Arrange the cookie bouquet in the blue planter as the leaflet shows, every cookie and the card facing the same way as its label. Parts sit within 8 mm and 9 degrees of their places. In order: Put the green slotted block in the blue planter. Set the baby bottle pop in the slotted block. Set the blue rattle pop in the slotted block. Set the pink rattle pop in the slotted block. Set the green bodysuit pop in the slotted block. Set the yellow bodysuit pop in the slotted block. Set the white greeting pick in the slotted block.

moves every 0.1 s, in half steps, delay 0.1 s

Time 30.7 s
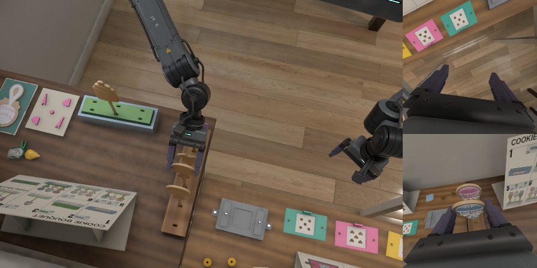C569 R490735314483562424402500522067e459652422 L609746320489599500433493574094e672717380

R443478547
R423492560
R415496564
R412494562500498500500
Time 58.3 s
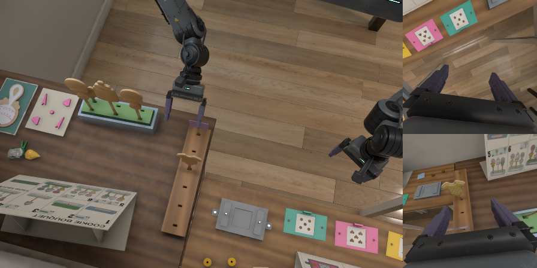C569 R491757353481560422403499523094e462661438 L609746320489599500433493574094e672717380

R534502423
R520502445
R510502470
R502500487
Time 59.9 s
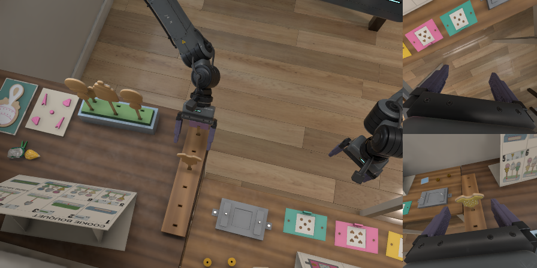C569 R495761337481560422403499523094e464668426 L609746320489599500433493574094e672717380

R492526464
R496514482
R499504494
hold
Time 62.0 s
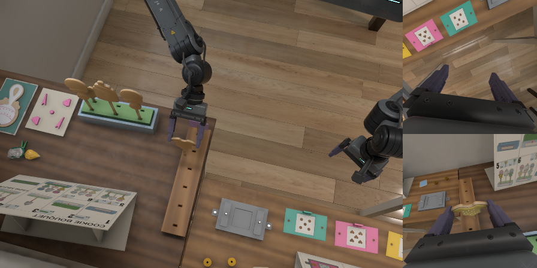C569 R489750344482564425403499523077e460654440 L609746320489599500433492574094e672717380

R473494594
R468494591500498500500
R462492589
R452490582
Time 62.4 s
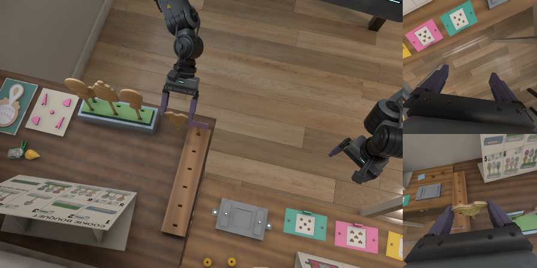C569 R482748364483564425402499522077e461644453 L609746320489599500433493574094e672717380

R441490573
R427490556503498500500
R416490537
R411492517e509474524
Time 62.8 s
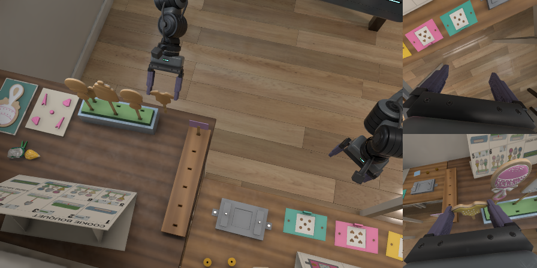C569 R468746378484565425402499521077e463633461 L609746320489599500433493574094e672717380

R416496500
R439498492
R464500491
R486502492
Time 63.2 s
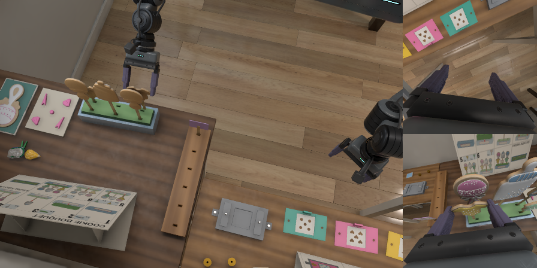C569 R452745379484565426402499520077e464632463 L609746320489599500433493574094e672718380

R495502496
hold
hold
R500500500
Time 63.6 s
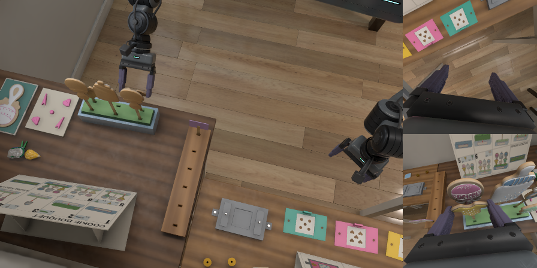C569 R451745378484565426402499521077e464632463 L609746320489599500433493574094e672718380

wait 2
R502508507500498500500
R503516512
R503516510
R500514503
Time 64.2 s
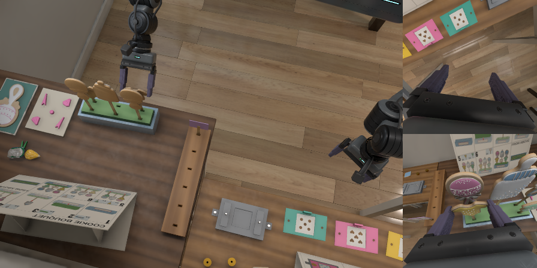C569 R451748380484565425402499520077e463634462 L609746320489599500433493574094e672718380

R500512500
R500512500
hold
hold
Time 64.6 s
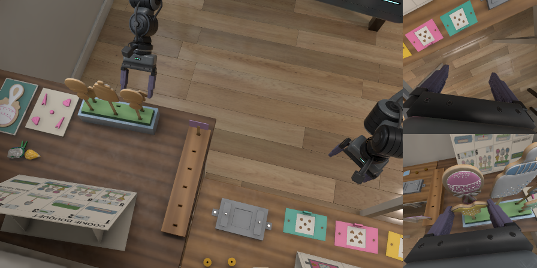C569 R451750380484565425402499520077e463635460 L609746320489599500433493574094e672718380

hold
R500516500
R500534500
R500540500
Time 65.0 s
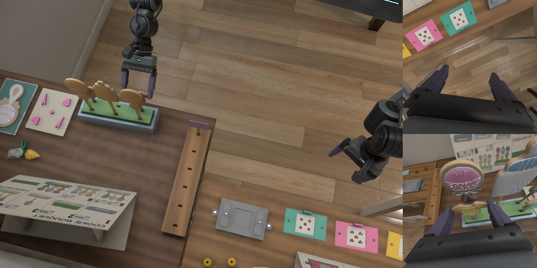C569 R451753380485565425402499520077e462636460 L609746320489599500433493574094e672718380

R500536500502500501500
R500526500
R500516500
hold
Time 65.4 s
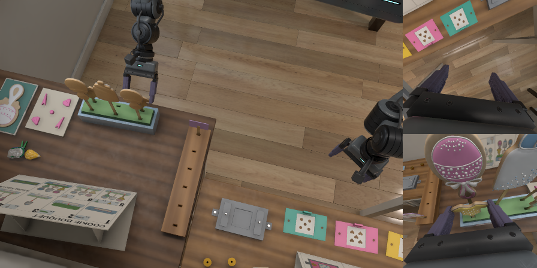C569 R451760380484565426402499520077e461643455 L609746320489599500433493574094e672718380

hold
hold
R500502503500500500510
hold
R500502500
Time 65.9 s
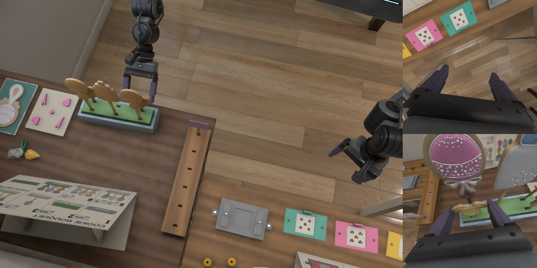C569 R451760380484565425402499520079e461643455 L609746320489599500433493574094e672718380

hold
hold
hold
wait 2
R504486515
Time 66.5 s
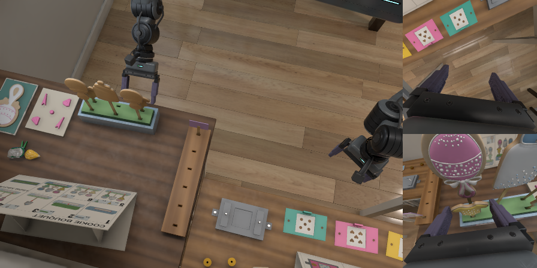C569 R451760380484565426402499520087e461643455 L609746320489599500433493574094e672718380

R508474530
R508466543
R515466541
R541484522497500500500
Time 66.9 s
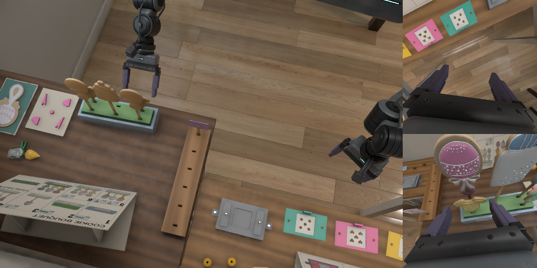C569 R453754387484565426402499520087e463636460 L609746320489599500433493574094e672718380

R569508501
R589526486496502499500
R594530480
R593532474496502502500e496570452
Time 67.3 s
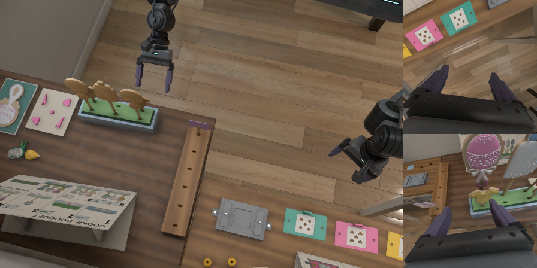C569 R469756387484563424402499521087e462644456 L609746320489599500433493574094e672718380

R592532469494502501500e499576444
R590528462494502501500
R590528462497502500500
R586524461497502500500
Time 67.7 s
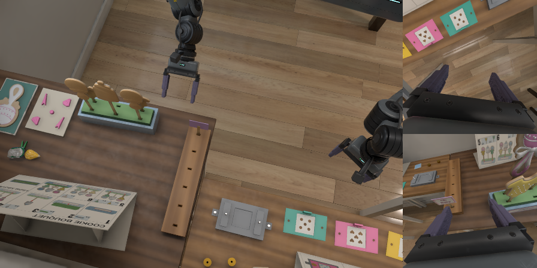C569 R489763379482561423402499522087e463661445 L609746320489599500433493574094e672717380

R577522462497502500500
R555516473
R527510483
R508504493
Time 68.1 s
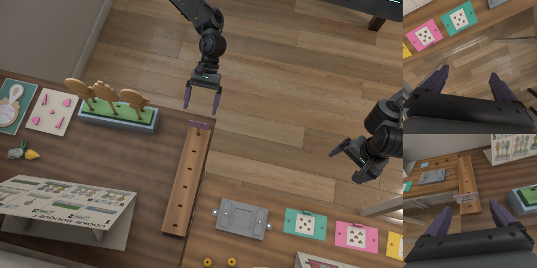C569 R503767372481560422403499523087e467673439 L609746320490599500433493574094e672717380

R502502497498500499500
hold
hold
hold
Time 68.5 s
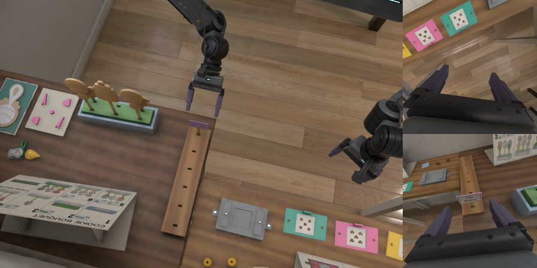C569 R504768372481559422403500523087e467673438 L609746320489599500433493574094e672717380

R494516478
R489530455e504514468
R489532450
R492526464
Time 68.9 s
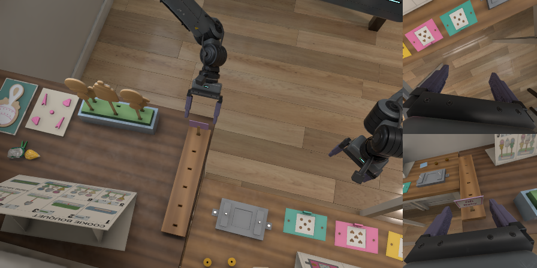C569 R502773364481559421403500523087e468676433 L609746320489599500433493574094e672717380

R495516484
hold
hold
R500500500502500501472
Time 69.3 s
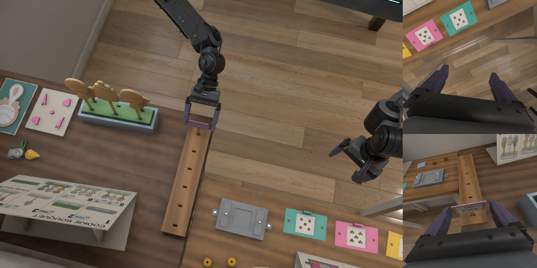C569 R501775362481559422403500523087e469677432 L609746320489599500433493574094e672717380

hold
hold
hold
hold
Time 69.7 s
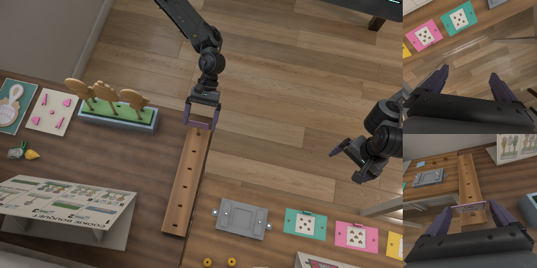C569 R501775362481560422403499523078e469677432 L609746320489599500433493574094e672717380

hold
hold
hold
R500500500500500500491
hold
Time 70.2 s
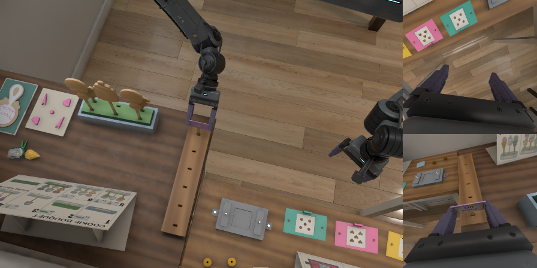C569 R501775362481560422403499523065e469677432 L609746320489599500433493574094e672717380

hold
R502480497503500500500
R501456496507500498500
R498440496506500499500
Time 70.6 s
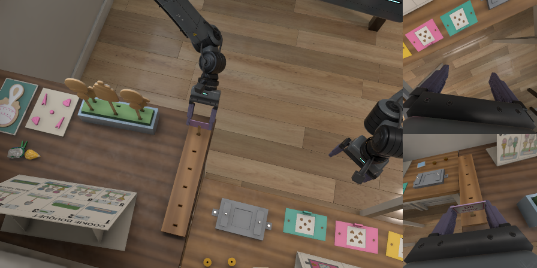C569 R502770361481562424403499524065e467673433 L609746320489599500433493574094e672717380

R496434502503498500500
R481442526503500500500
R460454548
R441466561
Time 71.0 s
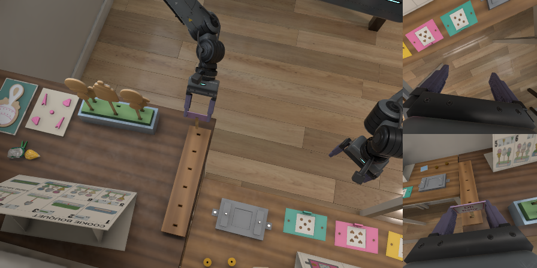C569 R497757367481563425403499523065e462660442 L609746320489599500433493574094e672717380

R428474564
R419476560500498500500
R414480553
R411484547500498500500
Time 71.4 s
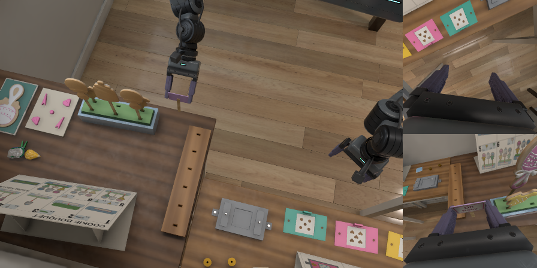C569 R480752380482563425403499523065e462644455 L609746320489599500433492574094e672717380

R408486541
R406486537502498501500
R404488533503498500500
R401488529
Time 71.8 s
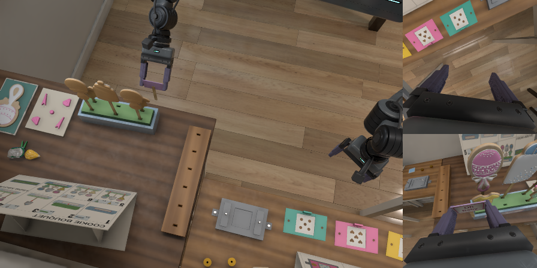C569 R459749388483564425402499521065e463633462 L609746320489599500433493574094e672717380

R399490525500498500500e507482518
R399494515502498501500e503498510
R403500503
R422518478
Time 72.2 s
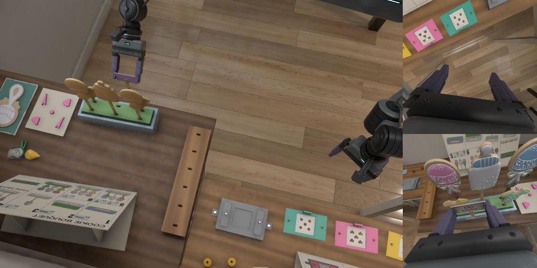C569 R437748392484564425402499520065e464632463 L609746320489599500433493574094e672717380

R448534457
R475532457
R491522471
R497512488
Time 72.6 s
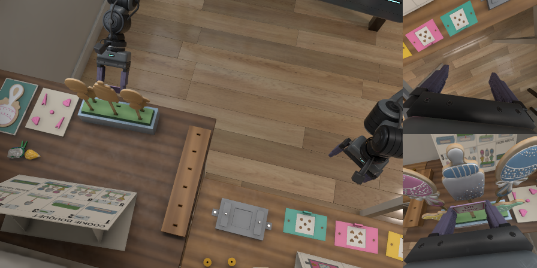C569 R430754384484565425402498520065e462639457 L609746320489599500433493574094e672717380

R499504494
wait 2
R500500500
hold
R500502500
R502510504
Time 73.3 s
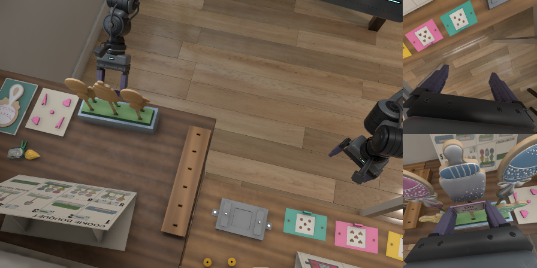C569 R430755383484564425402498520065e461640456 L609746320489599500433493574094e672717380

R503516510498498499500
R504518508
R500514503
R500512500
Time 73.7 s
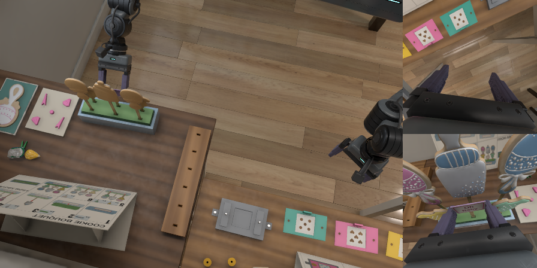C569 R430758384485564425402499519065e461643454 L609746320489599500433493574094e672717380

R500512500
R500508500
hold
hold
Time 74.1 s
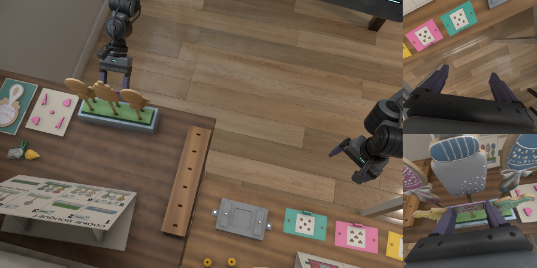C569 R430760384485564425402499519065e461644453 L609746320489599500433493574094e672717380

hold
R500516500
R500534500
R500540500
R500536500
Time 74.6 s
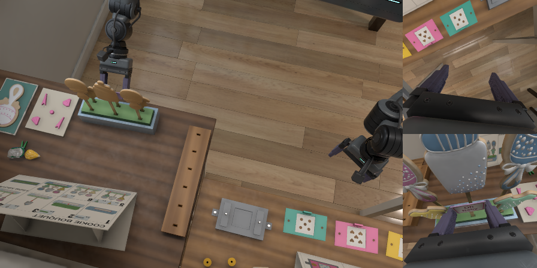C569 R430763384485564425402499519065e461648451 L609746320489599500433493574094e672717380

R500526500
R500516500
hold
R500502500
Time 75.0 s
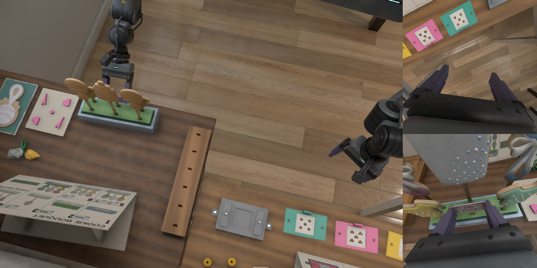C569 R430769384485564425402499519065e461653447 L609746320489599500433493574094e672717380

hold
hold
R500502500502500501510
R500502500502500501509
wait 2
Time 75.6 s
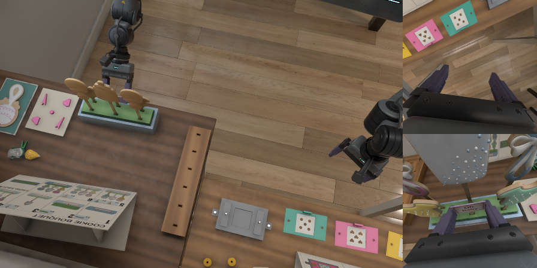C569 R430770384484564425402499519074e461653447 L609746320489599500433493574094e672717380

R503490510
R507476528
R506462542
R508452546
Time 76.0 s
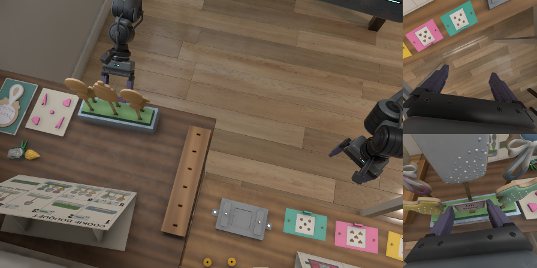C569 R431766388484564425402498519074e461648452 L609746320489599500433493574094e672717380

R510440544
R509428542
R509420539
R509416539e524424555
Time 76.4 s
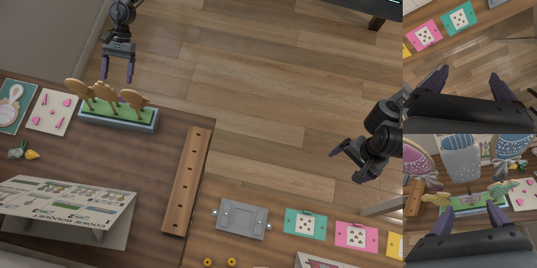C569 R433752398484564425402498519074e464633462 L609746320489599500433493574094e672717380

R507428535e526438549
R505450524
R503472512
R501486506
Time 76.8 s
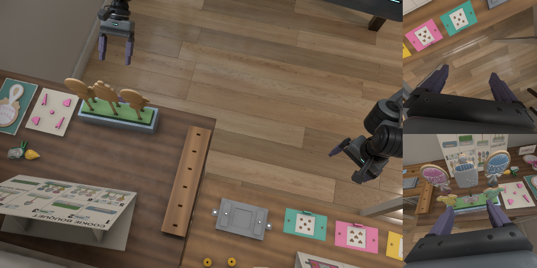C569 R434738404484564425402498519074e468622470 L609746320489599500433493574094e672717380

R500494503
hold
hold
hold
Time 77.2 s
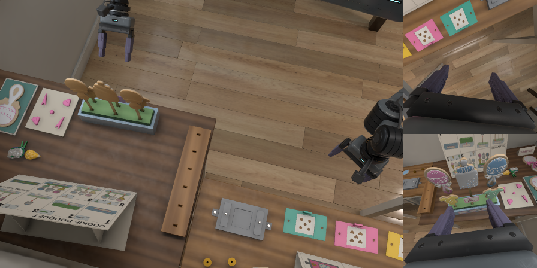C569 R434737405484564425402498519074e468621470 L609746320489599500433493574094e672717380

hold
hold
hold
hold
